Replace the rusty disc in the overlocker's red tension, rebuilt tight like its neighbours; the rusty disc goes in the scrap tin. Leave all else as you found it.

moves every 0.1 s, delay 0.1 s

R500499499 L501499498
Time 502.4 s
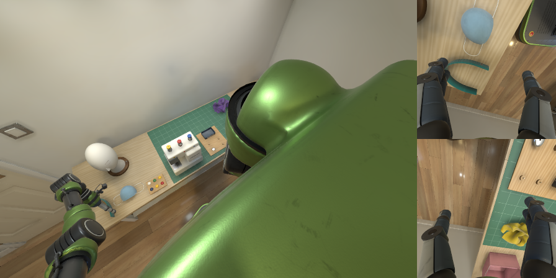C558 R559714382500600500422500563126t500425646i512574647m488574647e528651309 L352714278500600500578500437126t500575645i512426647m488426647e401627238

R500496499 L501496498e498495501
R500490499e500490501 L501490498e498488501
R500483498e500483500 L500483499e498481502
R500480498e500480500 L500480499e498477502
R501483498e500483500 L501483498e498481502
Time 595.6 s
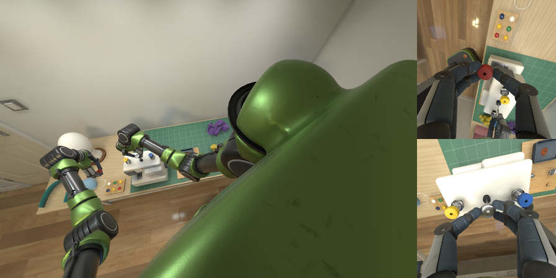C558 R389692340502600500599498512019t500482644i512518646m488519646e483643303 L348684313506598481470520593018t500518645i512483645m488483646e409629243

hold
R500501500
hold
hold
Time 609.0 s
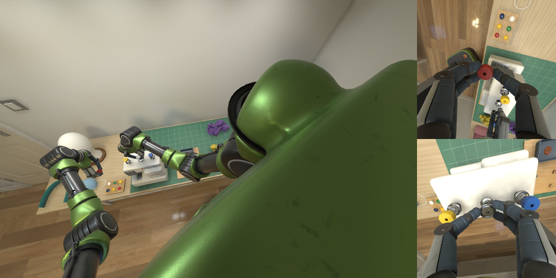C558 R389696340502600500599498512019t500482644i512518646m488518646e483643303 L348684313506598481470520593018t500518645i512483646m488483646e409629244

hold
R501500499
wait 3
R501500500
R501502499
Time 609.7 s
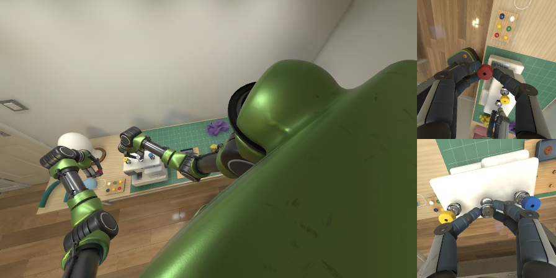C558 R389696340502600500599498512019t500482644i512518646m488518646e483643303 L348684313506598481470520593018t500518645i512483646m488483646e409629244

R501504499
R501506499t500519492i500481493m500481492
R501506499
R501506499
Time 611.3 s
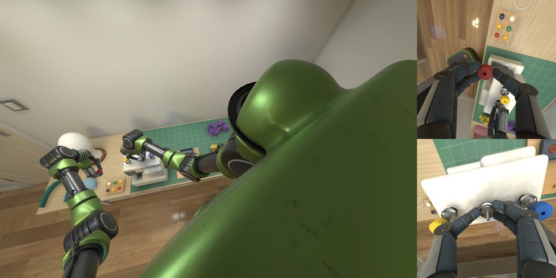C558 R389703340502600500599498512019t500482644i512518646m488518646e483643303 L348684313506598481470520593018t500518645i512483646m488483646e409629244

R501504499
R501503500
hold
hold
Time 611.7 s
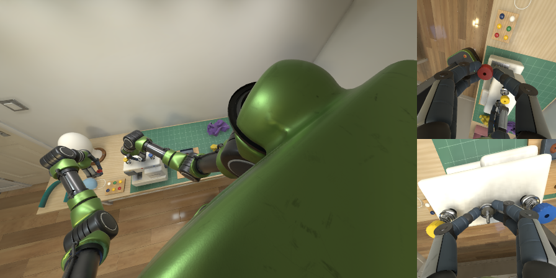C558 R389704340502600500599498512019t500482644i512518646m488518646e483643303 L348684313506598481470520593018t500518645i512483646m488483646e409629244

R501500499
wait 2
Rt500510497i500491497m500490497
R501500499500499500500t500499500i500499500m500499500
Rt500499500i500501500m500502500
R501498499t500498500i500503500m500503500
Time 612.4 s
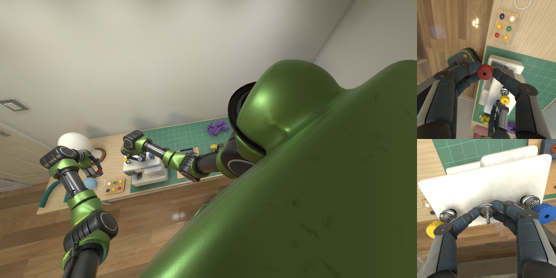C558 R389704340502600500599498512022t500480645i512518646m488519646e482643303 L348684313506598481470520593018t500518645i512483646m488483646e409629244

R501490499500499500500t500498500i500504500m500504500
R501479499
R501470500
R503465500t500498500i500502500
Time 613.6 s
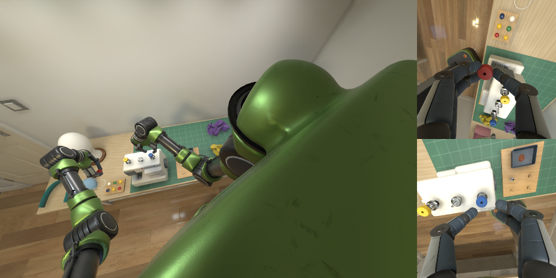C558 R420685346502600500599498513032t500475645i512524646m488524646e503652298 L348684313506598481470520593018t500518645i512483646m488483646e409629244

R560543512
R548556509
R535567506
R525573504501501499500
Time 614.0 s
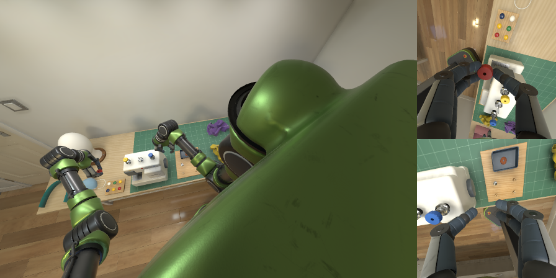C558 R436700350503600500599497513032t500475645i512524646m488524646e514654291 L347684313506598481470520593018t500518645i512483646m488483646e409629244

R519576503
R516577502
R513576501501500499500
R511573501
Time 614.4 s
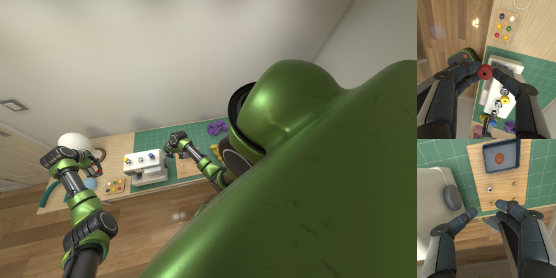C558 R443729351505600500599495513032t500475645i512524646m488524646e516654291 L347684313506598481470520593018t500518645i512483646m488483646e409629244

R507560500
R505545500
R502526499
R501512499
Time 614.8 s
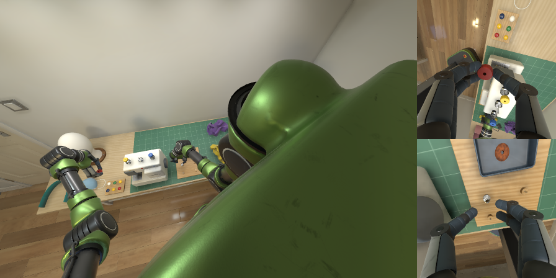C558 R445746352505600501599495513032t500475645i512524646m488524646e512654295 L347684313506598481470520593018t500518645i512483646m488483646e409629244

hold
hold
hold
R500509499t500501500i500499500m500499500
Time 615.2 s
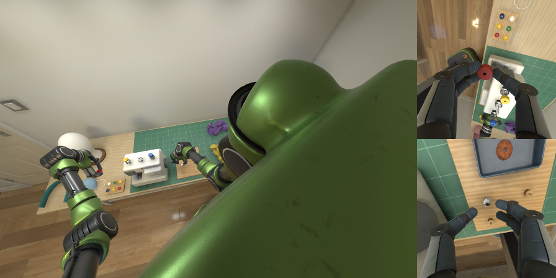C558 R445748352505600501599495513032t500475645i512524646m488524646e512654295 L347684313506598481470520593018t500518645i512483646m488483646e409629244

R500519499500501500500t500508498i500493499m500493499
R500525499t500502500i500498500m500498500
R501525499t500510497i500492498m500491498
R501517499t500497502i500502501m500501501
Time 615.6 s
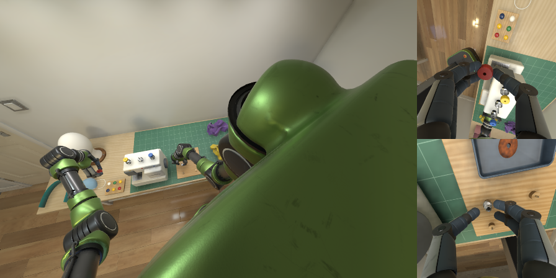C558 R445757351505600501599495512020t500482643i512519645m488519646e509653298 L347684313506598481470520593018t500518645i512483646m488483646e409629244

hold
Rt500495502m500504501
hold
hold
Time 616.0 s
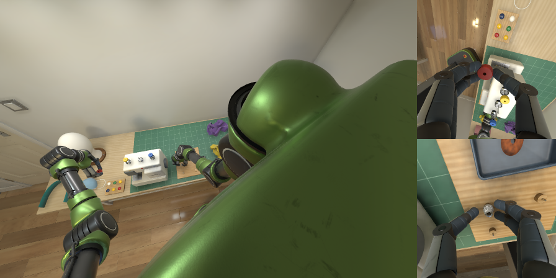C558 R445758351505600501599495512028t500477645i512522647m488522647e508652300 L348684313506598481470520593018t500518645i512483646m488483646e409629244

hold
Rt500505500i500495500m500495500
R500499500500499500500
Rt500505500i500494500
R500499499500499500500t500505500i500494500m500495500
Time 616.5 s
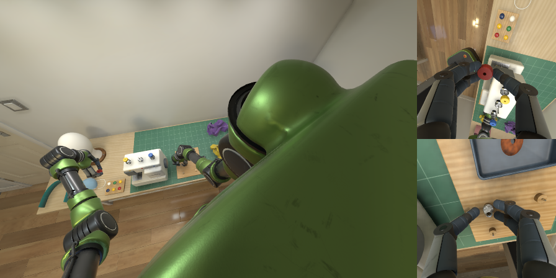C558 R445758351505600501599495512020t500481645i512518647m488518647e508652300 L348684313506598481470520593018t500518645i512483646m488483646e409629244

R501499499500499500500t500505500i500494500m500495500
Rt500505500i500494500m500495500
R501499499500499500500t500504500m500495500
R500498499t500502499i500498499m500498499
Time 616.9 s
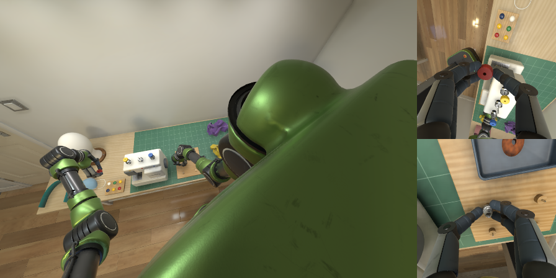C558 R445758352505600501599495513011t500486646i512513647m488514647e507652300 L347684313506598481470520593018t500518645i512483646m488483646e409629244

R500489499t500505497i500496497m500496498
R500477499t500508496i500493497m500494497
R500458499 Lt500485494i500511497
R500444499
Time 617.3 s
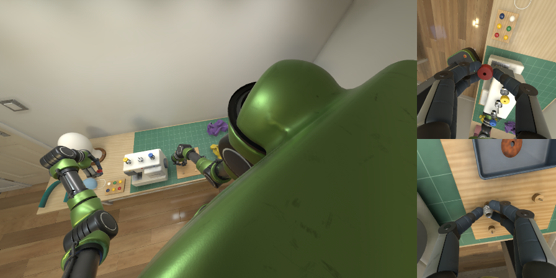C558 R445751351505600501599495514009t500487645i512512646m488513646e511653296 L348685313506598481470520593018t500518645i512483646m488483646e409629244

R500432499
R499427498
R498424498
R498424498
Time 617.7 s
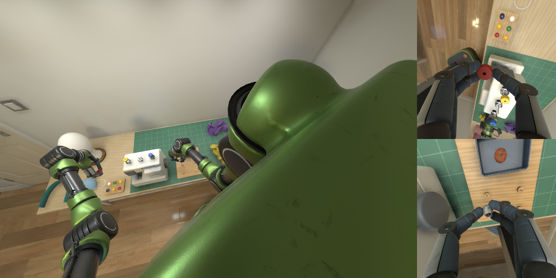C558 R444731352505600501599495514009t500487645i512512647m488513646e516655290 L347684313506598481470520593018t500517645i512482646m488483646e409629244

R497423499
R494424498
R486426496499501500500
R475431494
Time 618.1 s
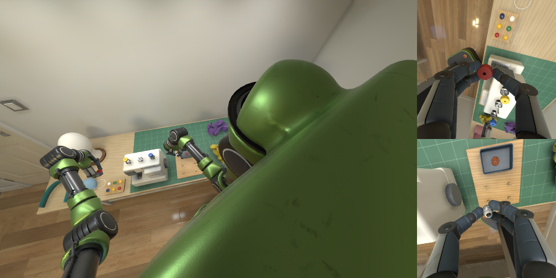C558 R442701351505600501599495514009t500487645i512512647m488513646e516655290 L347684313506598481470520593018t500517645i512482646m488483646e409629244

R460443491
R446456488
R435472485
R430484484500501500500
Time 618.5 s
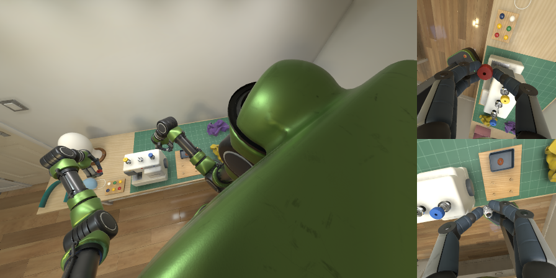C558 R425685348505600500599495513009t500487645i512512647m488513646e505652297 L347684313506598481470520593018t500517645i512482646m488483646e409629244

R427492483
R427497483
R429502483
R435508485
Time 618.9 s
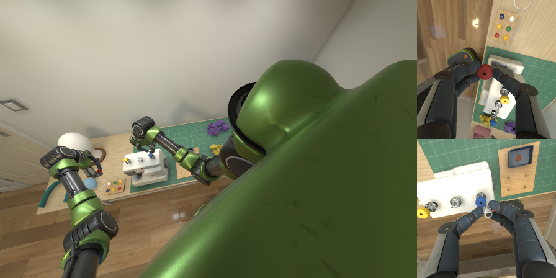C558 R401684342506600500599494512009t500487645i512512647m488513646e489646302 L348684313506598481470520593018t500517645i512482646m488483646e409629244

R454516488
R475521493 Lt500486495i500512496
R492518497
R499510499
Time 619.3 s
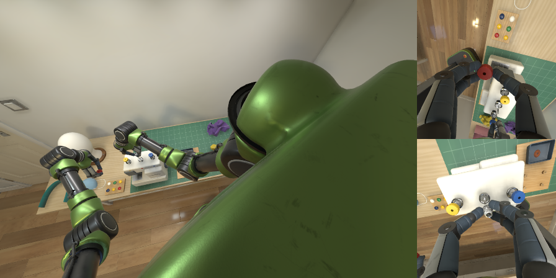C558 R388690340506600500599494512009t500487645i512512647m488513646e481642303 L348685313506598481470520593018t500518645i512482646m488483646e410629244

hold
R502501500
R501501500
hold
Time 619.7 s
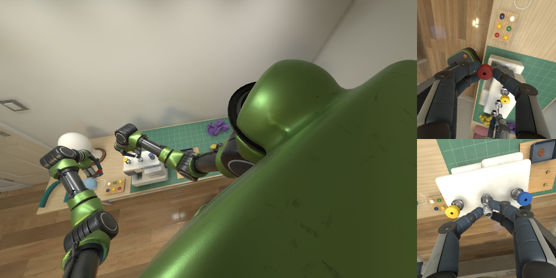C558 R388691340505600500599495512009t500487645i512512647m488513646e480642303 L348684313506598481470520593018t500518645i512482646m488483646e409629244

hold
hold
hold
R502500499
R502503500
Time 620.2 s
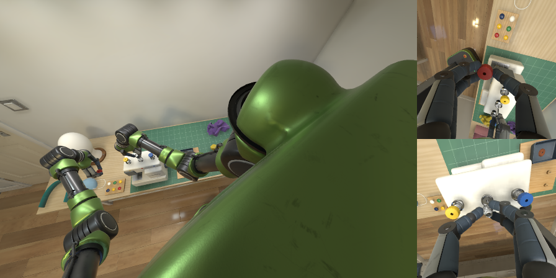C558 R388691340505600500599495512009t500487645i512512647m488513646e481642303 L348684313506598481470520593018t500518645i512482646m488483646e409629244

R502505500
R501506500
R501506499
R501506499
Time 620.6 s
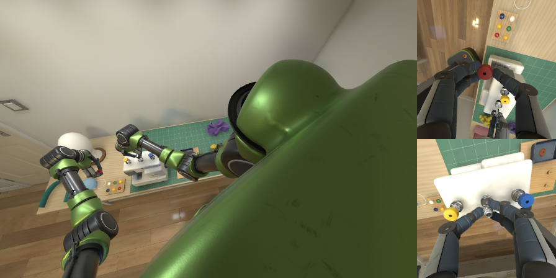C558 R388693340505600500599495512009t500487645i512512647m488513646e481642303 L348684313506598481470520593018t500518645i512482646m488483646e409629244

R501506499
R501506499
R501506499
R501506499
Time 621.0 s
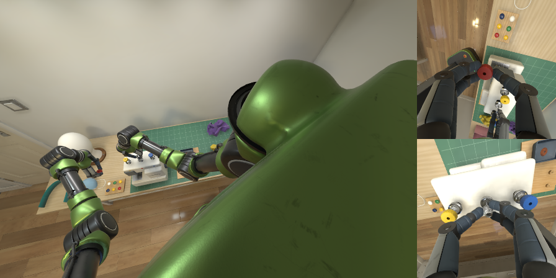C558 R388695340505600500599495512009t500487645i512512647m488513646e481643303 L348684313506598481470520593018t500518645i512482646m488483646e409629244

R501507499
R501507500
R501506500
R501506500
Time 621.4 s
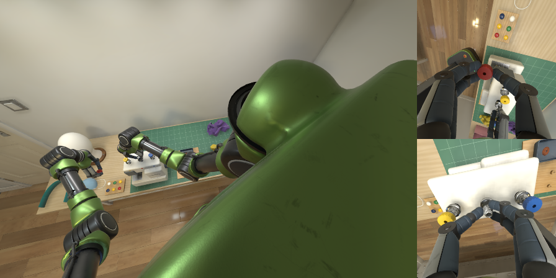C558 R388698340505600500599495512009t500487645i512512647m488513646e481643303 L348685313506598481470520593018t500518645i512482646m488483646e409629244

R501506499
R501499499
Rt500506498i500493497m500494498
Li500513495
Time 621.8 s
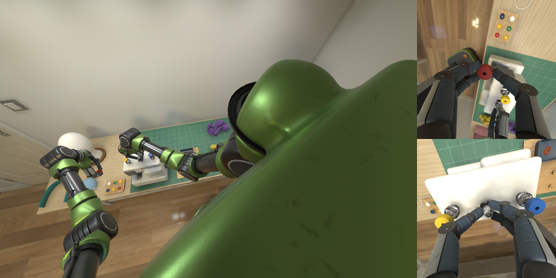C558 R388699340505600500599495512008t500487644i512512647m488513646e481643303 L348684313506598481470520593018t500518645i512482646m488483646e409629244

hold
hold
hold
hold
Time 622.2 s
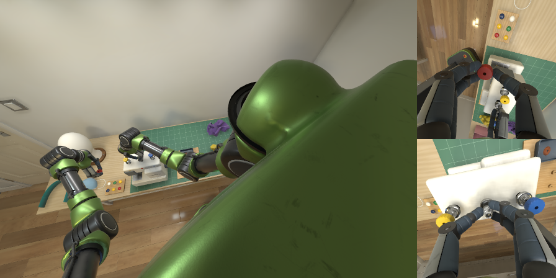C558 R388698340505600500599495512008t500487645i512512646m488513646e481643303 L348684313506598481470520593018t500518645i512483646m488483646e409629244

R502498499
R502497499
R502498499
hold
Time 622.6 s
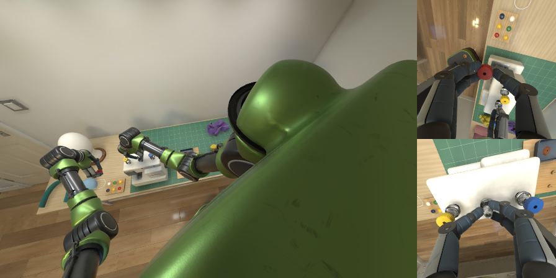C558 R388698340505600500599495512008t500487645i512512646m488513646e481643303 L348684313506598481470520593018t500518645i512483646m488483646e409629244

R501502499
R501504499
R501505499
R501505499
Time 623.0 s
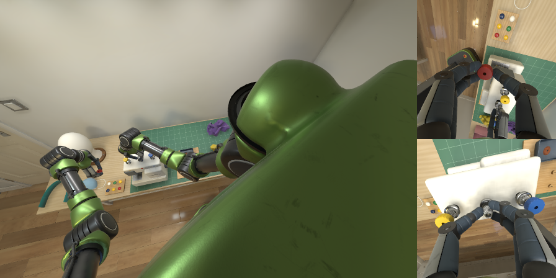C558 R388699340505600500599495512008t500487645i512512646m488513646e481643303 L348684313506598481470520593018t500518645i512483646m488483646e409629244

R501505499
R501504499
hold
hold
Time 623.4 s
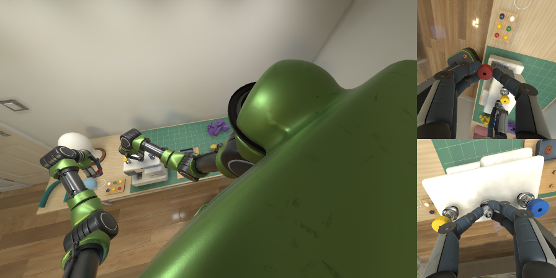C558 R388701339505600500599495512008t500487645i512512646m488513646e481643303 L348684313506598481470520593018t500518645i512483646m488483646e409629244

hold
Rt500505498i500495498m500495498
Rt500502499i500498499m500498499
R501500500500499500500t500499500i500501500m500501500
R501498500t500498500i500502500m500502500
R501490500t500497500i500503500m500504500
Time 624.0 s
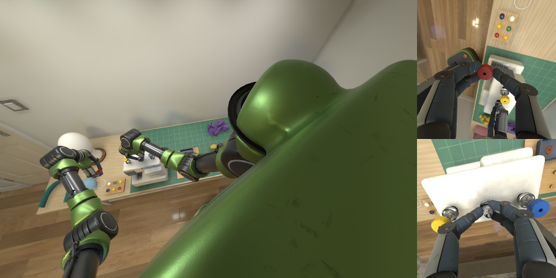C558 R388701340505600500599495513012t500485645i512513647m488514646e481643303 L348684313506598481470520593018t500518645i512483646m488483646e409629244

R501481499t500496500i500504500m500505500
R501473499t500493500i500508500m500507500
R503470499500500501500
R509465501
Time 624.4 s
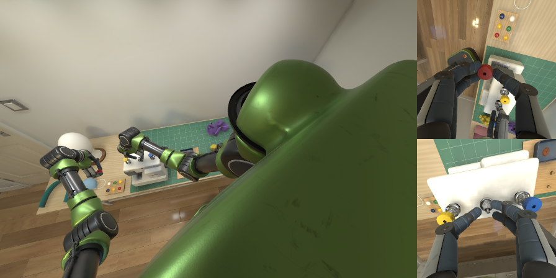C558 R389693339504600500599496513024t500479645i512520647m488520646e481643303 L348684313506598481470520593018t500518645i512483646m488483646e409629244

R518464503500500501500 L503499500
R537473507 L512499507500502500500
R555485511499500501500 L525499515500505500500
R568494514 L543499527500509500500
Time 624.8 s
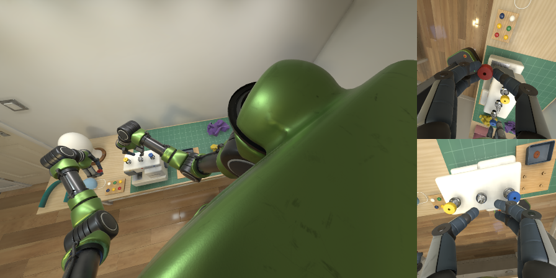C558 R399684342503600500599497513027t500478645i512522647m488522646e489646302 L351685315506598481472520594018t500518645i512483646m488483646e411629245

R572498515500501501500 L557498536500512500500
R572499515500501501500 L565498542500514500500
R572500515 L568499544500515500500
R569500514500500501500 L567502544500515500500
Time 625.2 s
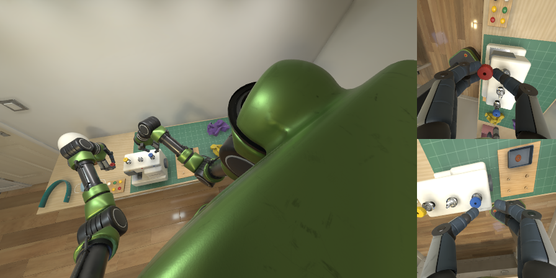C558 R420683346501600500599499512027t500478645i512522647m488522646e505652297 L368684326503598480485520597018t500518645i512483646m488483646e419630250

R565500512 L562505541500515500500
R554500510 L546513529500511500500
R541500507500500500500 L528520516
R524499503 L512518506t500485494i500513495m500510497
